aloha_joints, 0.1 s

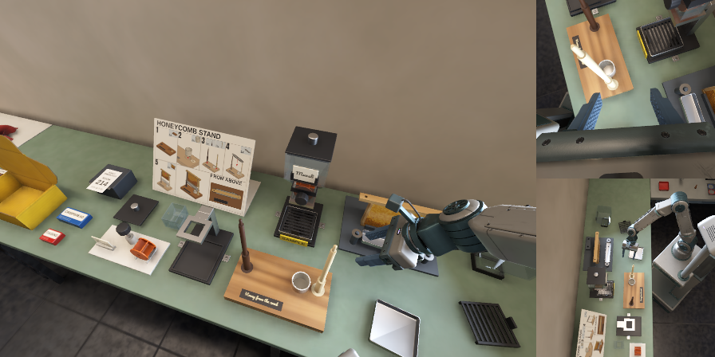R joints -7 20 36 124 33 37 77, 313 349 1068, -26 46 -85, 88 47 -1, 68. Torso joints 606. Base. Head 60 47. Camera -36 219 1617, 35 59 -73, 86 -51 0
[-0.130, 0.357, 0.628, 2.170, 0.575, 0.640, 1.337, 0.62, 0.606, 0.000, 0.000, 0.000, 1.040, 0.818]

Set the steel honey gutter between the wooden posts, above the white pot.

[-0.229, 0.476, 0.513, 2.007, 0.386, 0.690, 1.409, 0.62, 0.606, 0.000, 0.000, 0.000, 1.039, 0.818]
